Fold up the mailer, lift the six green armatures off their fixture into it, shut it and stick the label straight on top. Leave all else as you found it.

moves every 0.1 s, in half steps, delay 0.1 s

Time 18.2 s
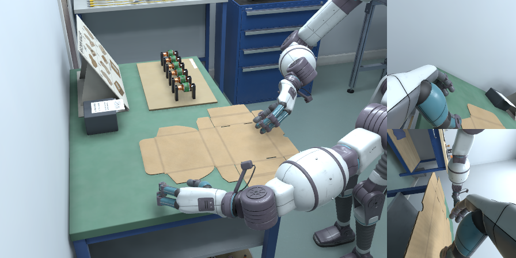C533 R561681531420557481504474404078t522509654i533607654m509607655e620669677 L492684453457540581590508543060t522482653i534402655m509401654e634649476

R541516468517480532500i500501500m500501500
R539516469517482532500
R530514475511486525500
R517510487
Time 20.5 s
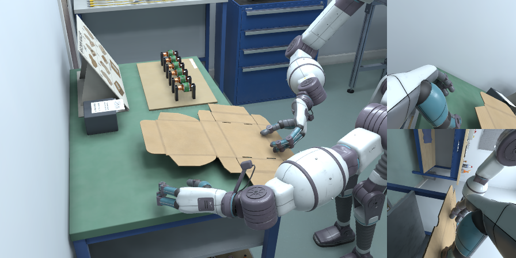C533 R569692524412540477520488403079t520508653i533608654m509608655e626673674 L492684455457540581590508543060t522482653i534402655m509401654e634649477

Rt502499500 L479500574
L479496571
L487500545
R500500500t502498500 L496502519502502501500
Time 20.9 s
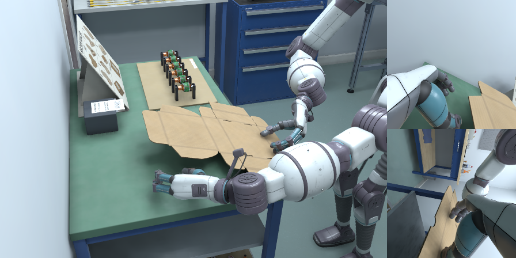C533 R569692524412540477520488403080t520508653i534608654m509608655e626674674 L488684468458540581590508542060t522482653i534402655m509401654e635654483

R498492499
R497480498
R488468496t502499499
R476464495e461478496
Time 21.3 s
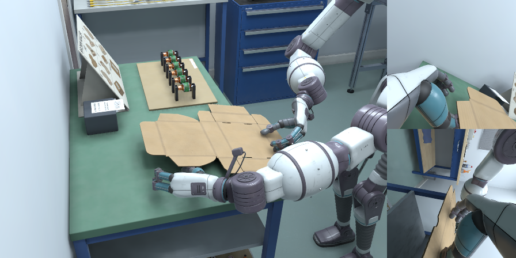C533 R568689524412541477520488403081t522507653i534608654m509608655e624673674 L488684468459539582590508542060t522482653i534402655m509401654e634654483

R451468489t499501500
R428480483
R424498479
R434514482
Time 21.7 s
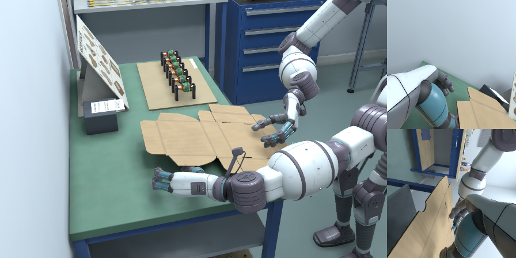C533 R556685521411540477520488403080t522508653i534608654m509608655e615668671 L488685468458539582590508542060t522482653i534402655m509401654e634653484

R461528489
R484532498 L499494502
R499522502 L494482515495502496500
R500514503 L487468528489506495500
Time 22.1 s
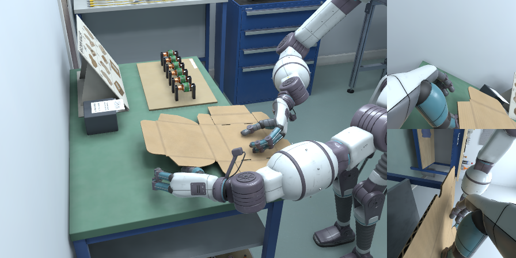C533 R551689519411540477520488403080t519508653i532608654m509608655e614668669 L488683469459540582591508541061t520482653i534402655m509401654e634653483

Rt503500500 L481460526481512489500
Rt504500501 L486456517476516485500
Rt505500501 L506434512476516482500
Rt506501501i503501501 L532414513477512484500
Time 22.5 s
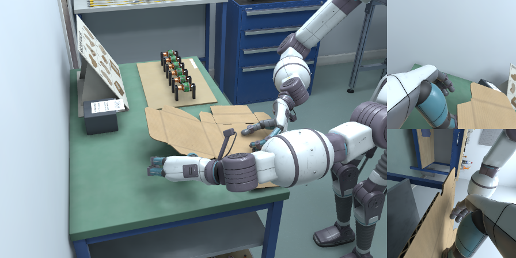C533 R551689520411540477520488403080t518508653i532607654m509608655e615669669 L486675473471555578595506531061t520482653i534402655m509401654e632648479

Rt507501500i504501501 L557406517481508489500t503500500
Rt508501500 L572410520486506492500
Rt505501500i503500500m500498500 L581422524490504493500
Rt504505501i502498500m500497500 L589432527491506491500t503500501
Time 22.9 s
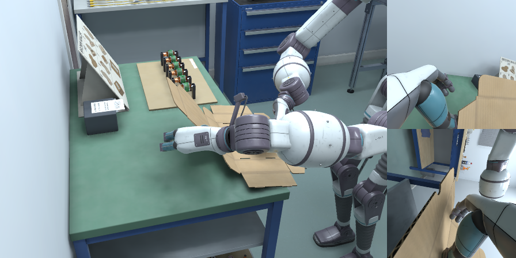C533 R551689520411540476520487403080t518508653i532607655m509608655e615668669 L500657477478565572596503527060t520482653i534402655m509401654e644652471

Rt504507501i502497500m500496500 L601446528490506490500t503500501
Rt504505501i502498500m500499500 L608458528485506489500
Rt504502500i502499500 L611472531481502492500t502501500
Rt503500500m500502500 L613486532477500494500t501502500
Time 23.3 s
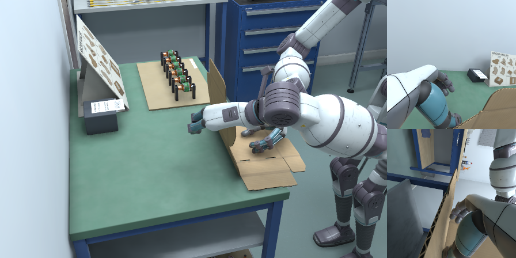C533 R551689520411540476520487403075t518511654i532607655m509605655e615669669 L521649483483574565597500525059t523481654i534402655m509401654e659656463

L614504530476500495500
Rt503499500i501500500 L614520530475500497500
L611534528474498498500t500503499
Rm500501500 L605544529473496500500t499503499
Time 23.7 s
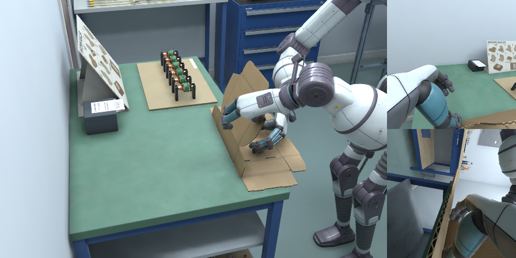C533 R551689520412540476520488403076t519510653i532607655m509607655e615668669 L543652488483584551596504527059t523481653i534402655m509401654e680660457

Rt503499500 L595554526473496503500
L581560524475496504500
L560558519482496504500t499502500
L542548513488498503500
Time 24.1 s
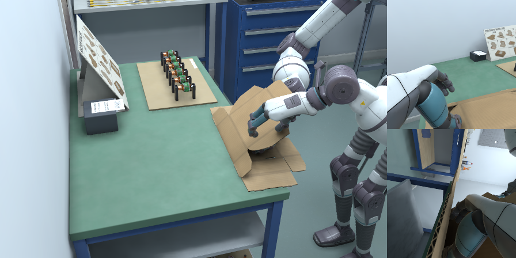C533 R551689520412540476520488403077t519510653i532607655m509607655e614668669 L560663492478591535595512529060t522482653i534402655m509401654e699664457

L523530506t499502500
L509514501498500499500t498503501
L500508500
Rt503498500 L493500500503500500500t497507501
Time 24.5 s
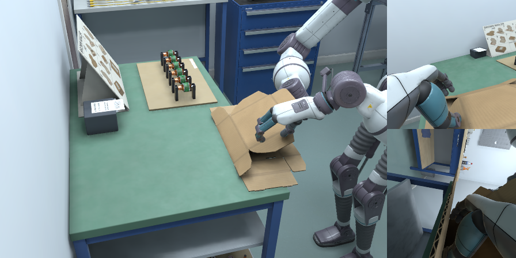C533 R551690520411539476520487403077t518510653i532607655m509607655e615669669 L563666493477592533595513529057t523479653i534402655m509401654e703665458

L466474493512504497500t496507501
L436444483524506495500t496507500
L409428472529508494500t498505500
Ri501501500 L399436469525506493500
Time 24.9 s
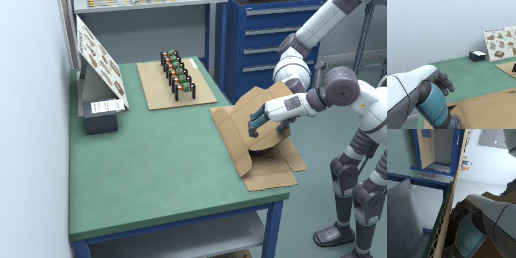C533 R551689519411540476520488403078t519509653i532607655m509607655e615669669 L553657491482587545596506527064t520486654i534402655m509402654e690662456

L395448464519506494500t500501500
L394458463512504497500t501500500
L390476460507502497500t501499500
L388490457t501498500
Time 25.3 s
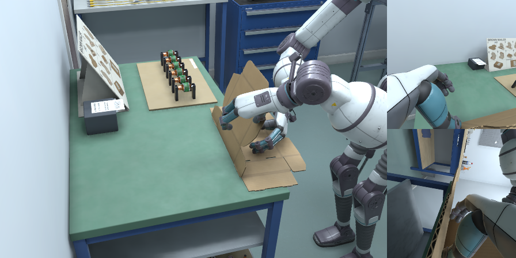C533 R551689520411540477520488403078t519509653i532607655m509607655e615668669 L532648484487583554597500524064t520486654i534402655m509402654e667654456

L397506448t501497500
L413512432496500502500t501497500
L443516412490500500500
L468512401486498499500
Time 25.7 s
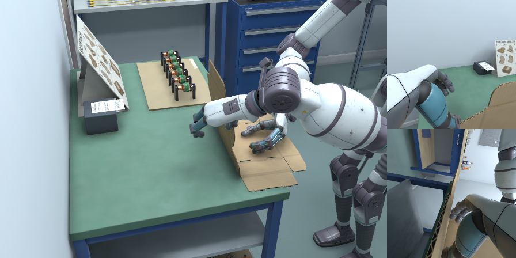C533 R551689520412540477520488403078t519510653i532607655m509607655e614668669 L515650472488584553597499523061t521483654i534402655m509402654e652646457

L488508427
L496506468
L499504494497498500500
L500502500
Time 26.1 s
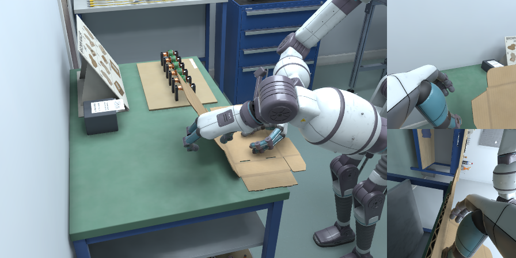C533 R551689520412540477520488403078t519509653i532607655m509607655e614668669 L513651462488586549597500524061t521483654i534402655m509402654e651643455

hold
R496494505504502495500 L523502502497500500500t500497500i500503500m500503500
R492472511505508489500 L564504507496500502500t500495500
R488462516508510479500t502499500i501499500 L601504514494500505500t500499500i500501500m500501500
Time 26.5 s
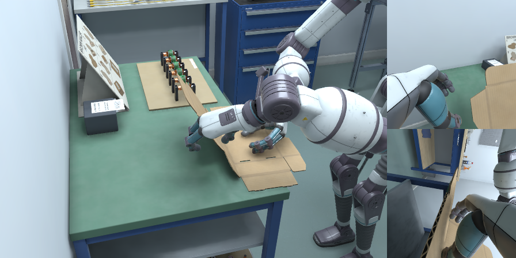C533 R550688521412544479518489402079t521509653i533608655m509607655e612667669 L518651463487587547597501524056t521480654i534404655m509404654e656645454

R487466511509506467500 L618504518493500507500t500498500i500503500m500503500
R485482507509502460500 L617504523493500507500t500496500i500505500m500505500
R480490503508500459500 L613510527491498506500
R478494504509500457500t500501500m500499500 L609518534490498507500t500495500i500504500m500504500
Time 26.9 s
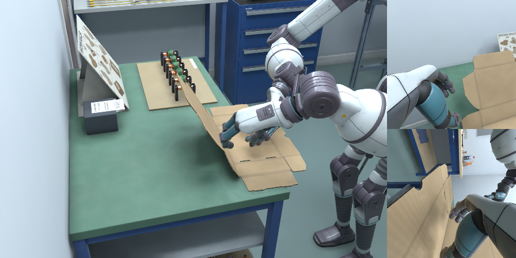C533 R548684523425564484513491401079t521509653i534607655m509607655e599656668 L541652466482589541596508525048t521476654i534408655m509408654e680652449

R478494504507498456500e433434494 L606526537489496509500t500494499i500503500
R479494502507498456500i500499500e439434493 L603534542489496509500t500499500i500501500m500501500
R479496502506500457500e447442489 L599544547486494509500t500496500i500502500m500502500
R479494502508500459500t500501500e454448482 L592548554485494511500t500501500i501500500m500501500
